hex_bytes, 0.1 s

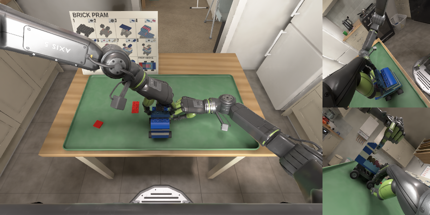R 52 560 339, -70 71 -2, -71 -70 -3, 12, tips 15 33 125, 23 60 126, 6 60 125, -10 40 66, -21 39 59. L -4 422 275, 0 100 0, -100 0 0, 38, tips 15 -11 125, 15 -83 125, 6 -45 63, -10 -43 56, -22 -41 51. Base. Head 0 55. Camera 594, 0 82 57, 100 0 0

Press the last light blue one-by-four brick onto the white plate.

800800800800800800EAF8008008008008008008008008008008008008008008007FE801838800800800C1D800800800800800800800800800800800800800800800800800800800800
